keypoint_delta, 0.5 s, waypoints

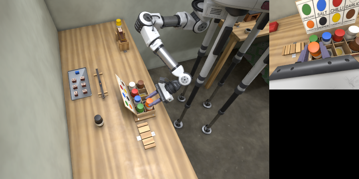R 77 841 499, -78 58 -24, -30 0 95, 36. Base. Camera 1755, 0 82 57, 100 0 0

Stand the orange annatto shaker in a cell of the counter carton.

R500529500505501485496502514
